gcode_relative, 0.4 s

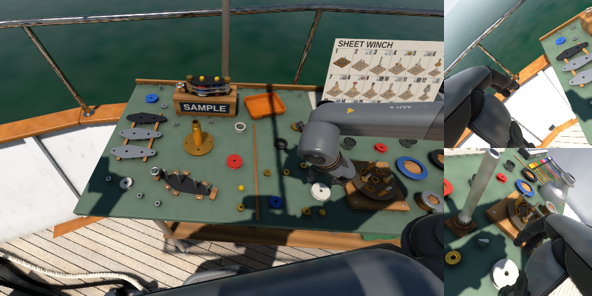R 343 -359 77, 0 0 -100, -11 -99 0, 65, tips 17 6 123, 27 87 125, 6 88 124, -13 40 67. L 411 445 338, 0 0 -100, -100 0 0, 96, tips 17 13 122, 29 -106 123, 6 -107 125, -13 -40 67. Base. Head -10 54. Camera 122 -13 606, 58 -10 -81, -17 -99 0

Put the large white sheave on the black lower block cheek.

T1 G91 G1 X-7.1 Y-6.3 Z-20.8 A0.1 B-0.1 C-1.9 S65.0
